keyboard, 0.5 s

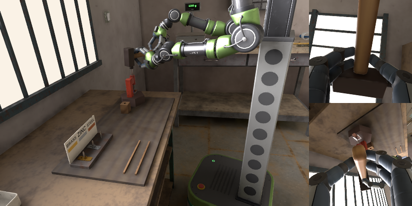R -20 235 1259, -38 77 -51, 74 -8 -67, 14, tips 0 -15 144, 12 15 146, -12 16 146. L -113 236 1148, -70 -12 70, -11 99 6, 20, tips 0 21 145, 12 -15 145, -12 -16 145. Base. Camera 1300, -2 42 91, 100 6 0

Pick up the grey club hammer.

R> x13 L> f1 z10 thumb 0 31 12 index 0 -23 8 middle 0 -21 7
